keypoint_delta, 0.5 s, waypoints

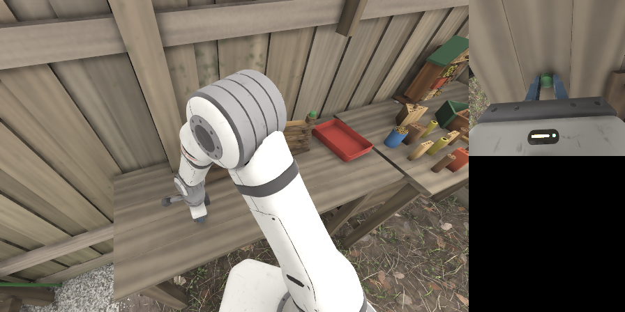R -129 696 330, 0 100 0, -37 0 93, 25. Base. Head 16 48. Camera 713, 0 74 67, 100 0 0

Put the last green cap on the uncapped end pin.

R500482501496500512505500489 B500500500 E499500
